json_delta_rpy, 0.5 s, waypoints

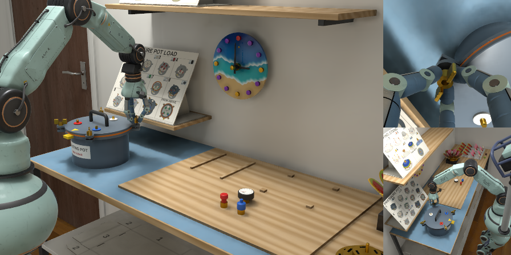R 567 132 165, 3 2 -100, -61 79 0, 12, tips 0 -15 147, 10 6 146, -13 7 147. Base. Camera -556 -1195 658, 70 65 -29, 68 -74 0

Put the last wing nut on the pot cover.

{"arm": {"position": {"x": 0.2, "y": 2.6, "z": -2.6}, "rotation": {"roll": 0.0, "pitch": -0.1, "yaw": -29.7}, "grip": 0.00, "thumb": {"thumb_x": -2.0, "thumb_y": 18.4, "thumb_z": -10.1}, "index": {"index_x": -15.4, "index_y": -7.8, "index_z": -8.9}, "middle": {"middle_x": 21.0, "middle_y": -15.4, "middle_z": -15.5}}, "base": {"forward": 0.1, "left": 0.1, "turn_left": 0.0}}
